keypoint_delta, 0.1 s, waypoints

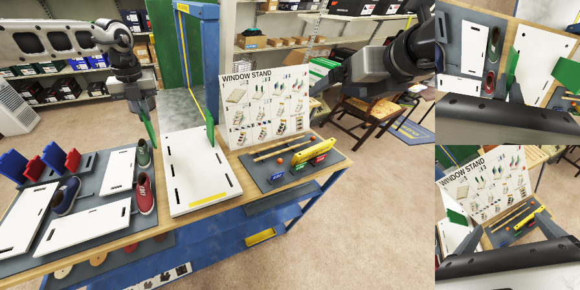R 282 158 343, 0 73 68, 100 0 0, 110. L -228 273 413, 0 100 0, 94 0 33, 7. Base. Camera 1339, 0 69 72, 100 0 0

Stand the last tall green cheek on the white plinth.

R499500500502500501502499499 L530518512495500497508501502 B500500500
